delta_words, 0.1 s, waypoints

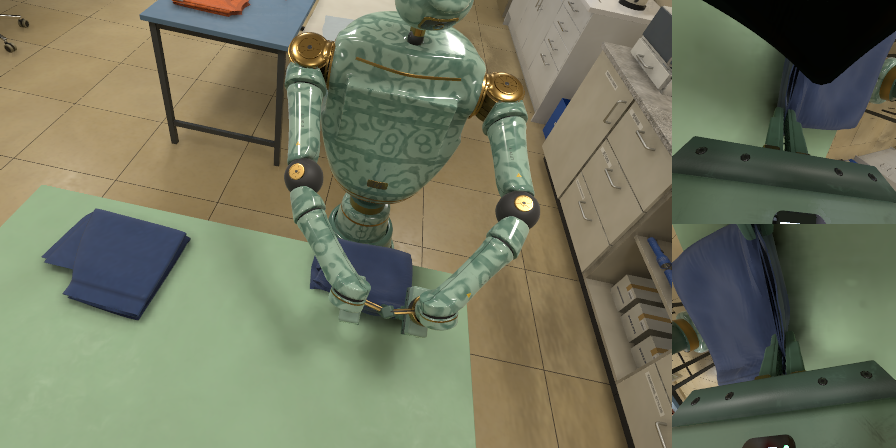R 180 922 560, 22 89 40, -12 43 -89, 7. L 297 907 533, -10 89 44, 13 -43 90, 4. Base. Camera 1756, 10 74 67, 99 -14 0

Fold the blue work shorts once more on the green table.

R left 1 near 1 tipaway 0 close 1 L right 1 near 1 tipaway 0 close 4 B500500500
